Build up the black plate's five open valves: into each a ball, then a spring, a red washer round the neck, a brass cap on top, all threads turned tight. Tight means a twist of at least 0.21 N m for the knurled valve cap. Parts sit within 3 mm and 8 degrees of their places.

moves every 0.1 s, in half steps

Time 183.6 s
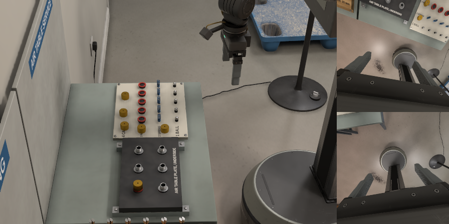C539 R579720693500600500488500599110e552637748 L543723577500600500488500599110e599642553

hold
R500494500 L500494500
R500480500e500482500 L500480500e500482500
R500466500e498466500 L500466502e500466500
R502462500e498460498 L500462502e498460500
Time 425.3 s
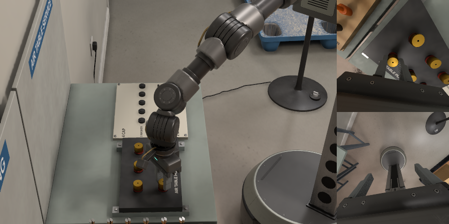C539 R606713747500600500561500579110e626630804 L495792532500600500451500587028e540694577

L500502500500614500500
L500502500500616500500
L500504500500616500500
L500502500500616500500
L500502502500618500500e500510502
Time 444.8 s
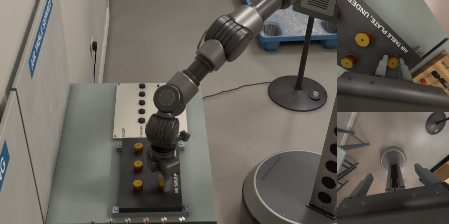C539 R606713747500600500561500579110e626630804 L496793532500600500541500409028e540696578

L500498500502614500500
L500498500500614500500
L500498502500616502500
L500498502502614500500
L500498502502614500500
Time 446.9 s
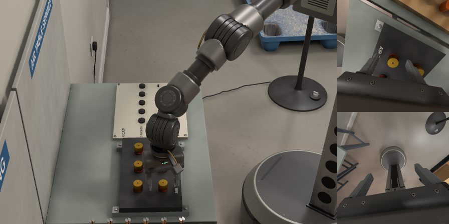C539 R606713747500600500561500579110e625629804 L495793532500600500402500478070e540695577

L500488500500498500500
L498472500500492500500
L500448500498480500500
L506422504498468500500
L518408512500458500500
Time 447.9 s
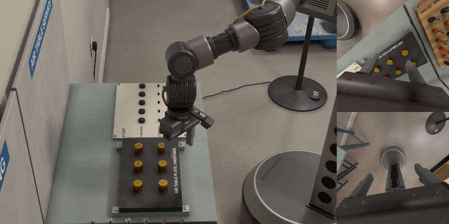C539 R606713747500600500561500579110e625629804 L509764541500600500430500429070e563675560

L554486541500462500500e560466477
L538496530502474500500e536474488
L522500516502484500500e516480496
L510500506e504488500
Le500498500
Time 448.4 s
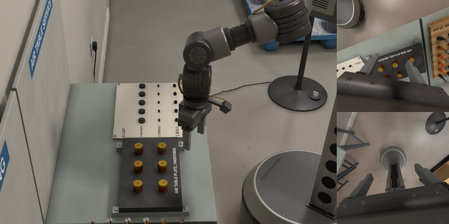C539 R606713747500600500561500579110e625629804 L518763548500600500447500415070e573668557

hold
hold
hold
hold
hold
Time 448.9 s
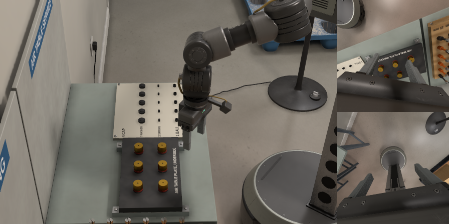C539 R606713747500600500561500579110e625629804 L518763548500600500447500415070e573669557

hold
hold
hold
hold
hold
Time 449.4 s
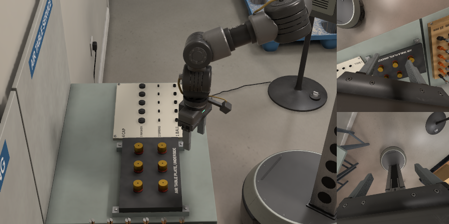C539 R606713747500600500561500579110e625629804 L518763548500600500447500415070e573669557

done
